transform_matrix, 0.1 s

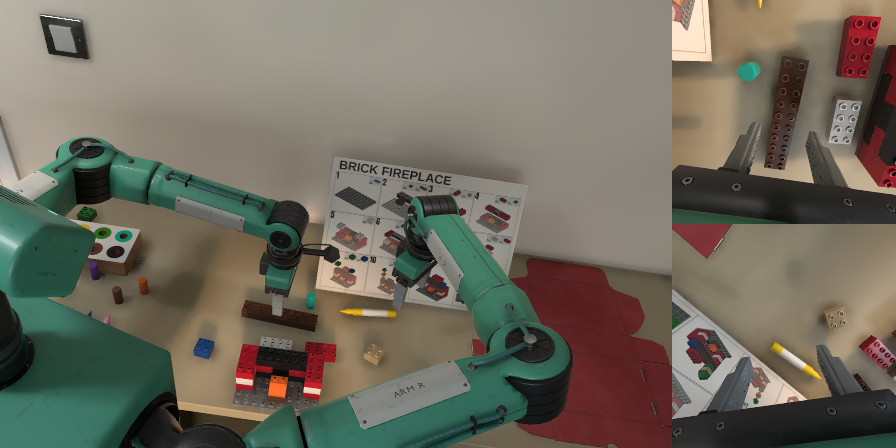R 641 -362 129, -1 0 -100, -95 32 1, 70. L 553 -121 67, -1 0 -100, -98 -21 1, 50. Base. Camera -157 -418 1012, 70 20 -68, 37 -92 11
right matrix: -0.317 -0.948 -0.013 0.641 -0.948 0.317 0.000 -0.362 0.004 0.012 -1.000 0.129; gripper: 0.070
left matrix: 0.209 -0.978 -0.008 0.553 -0.978 -0.209 -0.003 -0.121 0.001 0.008 -1.000 0.067; gripper: 0.050
base: 0.000 0.000 0.000

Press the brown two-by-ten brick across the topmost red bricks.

right matrix: -0.318 -0.948 -0.013 0.641 -0.948 0.318 0.000 -0.362 0.004 0.012 -1.000 0.129
left matrix: 0.210 -0.978 -0.004 0.554 -0.978 -0.210 -0.002 -0.121 0.002 0.004 -1.000 0.066
